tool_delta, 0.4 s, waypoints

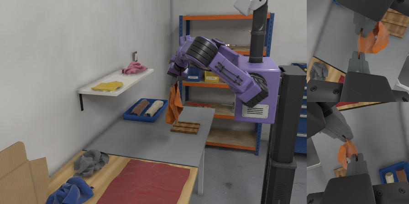R 101 352 1433, -36 91 -21, -89 -26 37, 2. L 90 363 1371, -28 81 51, 92 37 -9, 2. Base. Camera 732, -1 32 95, 100 3 0

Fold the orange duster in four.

R492499497497495498503 L497495493497493503500 B501500500
